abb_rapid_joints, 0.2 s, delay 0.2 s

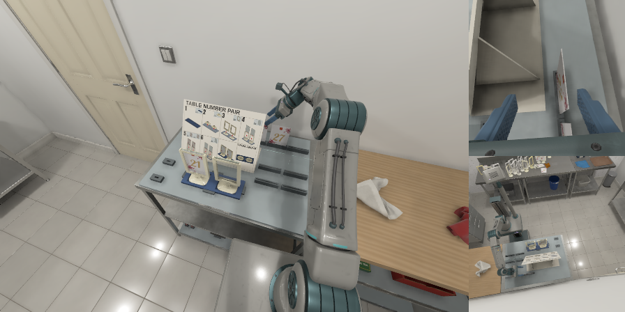R joints -3 52 3 59 -142 -68 -97, 729 181 221, 3 60 -80, 100 -6 0, 70. Torso joints 598. Base. Camera -1 170 746, 64 16 -75, 25 -97 0
MoveAbsJ [-2.7,52.2,2.7,59.2,-142.3,-68.2,-96.7], vmax, fine, tool0;
g_MoveTo 69.6;
Set_torso [597.7];
Set_base [0.0,0.0,0.0];

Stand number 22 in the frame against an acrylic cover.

MoveAbsJ [-3.8,58.4,2.6,52.5,-142.1,-68.3,-96.2], vmax, fine, tool0;
g_MoveTo 64.3;
